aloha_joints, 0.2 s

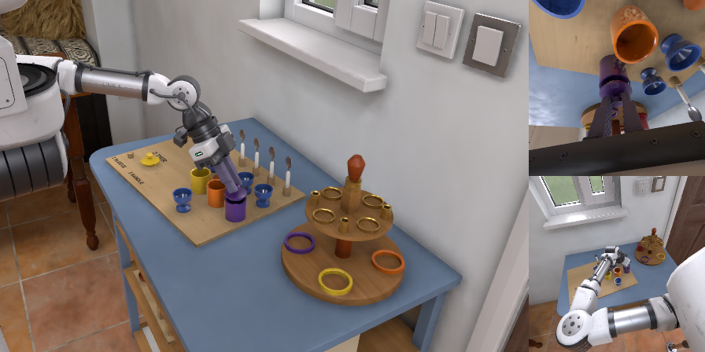R joints -84 91 97 126 -99 -56 25, 655 47 96, 23 -44 -87, 88 47 0, 16. Torso joints 611. Base. Camera 96 -630 644, 59 62 -51, 73 -68 3
[-1.469, 1.590, 1.698, 2.192, -1.721, -0.974, 0.431, 0.15, 0.611, 0.000, 0.000, 0.000]

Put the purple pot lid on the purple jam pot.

[-1.469, 1.584, 1.707, 2.191, -1.711, -0.969, 0.432, 0.07, 0.611, 0.000, 0.000, 0.000]
